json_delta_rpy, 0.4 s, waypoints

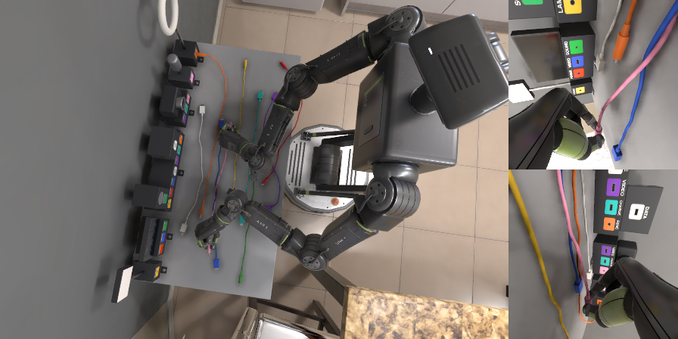R 502 14 44, 14 -80 -59, 99 14 5, 0, tips 14 35 125, 16 57 127, 6 44 67, -10 41 59, -21 41 53. L 512 450 44, -12 81 -58, -98 -17 -3, 1, tips 15 -34 124, 16 -57 126, 7 -44 66, -10 -42 59, -21 -40 54. Base. Camera 373 306 1131, 2 -14 -99, -99 -14 1

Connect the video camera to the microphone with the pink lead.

{"right": {"position": {"x": 3.0, "y": -10.7, "z": 12.9}, "rotation": {"roll": -0.1, "pitch": 0.1, "yaw": 2.8}, "thumb": {"thumb_x": 1.2, "thumb_y": 7.7, "thumb_z": -2.2}, "index": {"index_x": 1.2, "index_y": -8.1, "index_z": -2.3}, "middle": {"middle_x": -0.1, "middle_y": -0.1, "middle_z": -0.4}, "ring": {"ring_x": -0.3, "ring_y": 0.4, "ring_z": -0.1}, "little": {"little_x": 0.9, "little_y": -0.4, "little_z": -0.7}}, "left": {"position": {"x": 6.1, "y": -41.3, "z": 24.1}, "rotation": {"roll": 0.3, "pitch": 0.2, "yaw": -7.2}, "thumb": {"thumb_x": 0.9, "thumb_y": -6.5, "thumb_z": -1.9}, "index": {"index_x": 0.8, "index_y": 6.4, "index_z": -2.0}, "middle": {"middle_x": -0.1, "middle_y": 0.1, "middle_z": -0.4}, "ring": {"ring_x": -0.1, "ring_y": -0.2, "ring_z": -0.2}, "little": {"little_x": 0.6, "little_y": 0.2, "little_z": 0.3}}, "base": {"forward": 0.3, "left": 0.1, "turn_left": 0.0}}
